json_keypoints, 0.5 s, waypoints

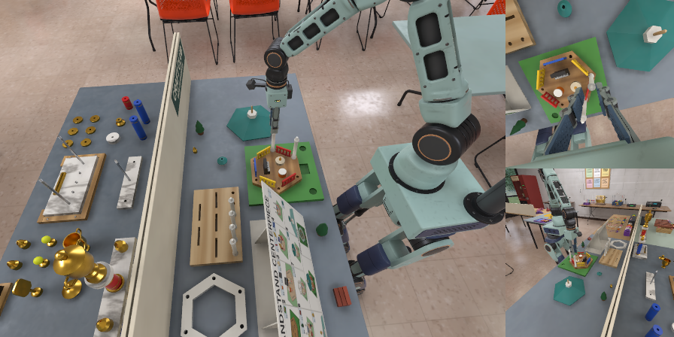R 380 -315 948, 0 0 -100, -8 -100 0, 28. Base. Camera 539 366 1659, -6 -57 -82, -99 14 -2
{"arm": {"points": [379.2, -315.8, 1068.1, 381.5, -291.4, 948.2, 377.7, -339.3, 948.0]}, "base": [0.0, 0.0, 0.000]}

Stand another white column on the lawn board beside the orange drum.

{"arm": {"points": [469.1, -192.1, 1084.3, 482.6, -168.2, 964.3, 456.3, -216.4, 964.3]}}
